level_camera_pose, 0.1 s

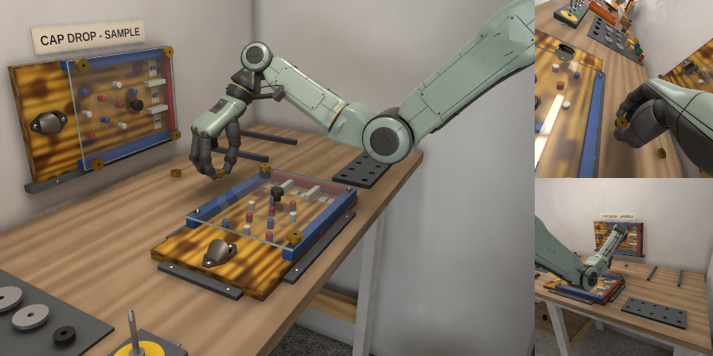R -111 378 953, 0 100 0, -83 0 -56, 19, tips 19 36 148, 31 74 150, 8 75 149, -14 50 71. Base. Camera 455, 0 39 92, 100 0 0
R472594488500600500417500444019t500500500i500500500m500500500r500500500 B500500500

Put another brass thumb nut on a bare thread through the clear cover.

R470591477500600500426501433005t501511497i499494498m500495498r500501497
